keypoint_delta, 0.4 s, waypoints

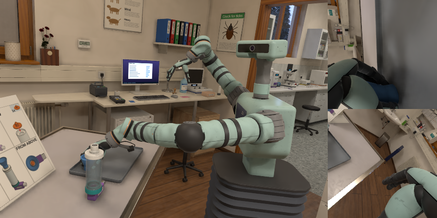R 86 150 1212, 0 100 0, -100 0 8, 81, tips 13 -10 103, 18 89 104, 3 90 105. L -242 452 844, -32 77 -56, 87 0 -49, 25, tips 12 -19 104, 18 -57 106, 3 -57 105. Base. Camera 471, 2 24 97, 100 -9 0

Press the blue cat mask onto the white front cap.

R500500499500500501500500501 L500487499485499509513499493t503475492i500516494m500507497 B500500500
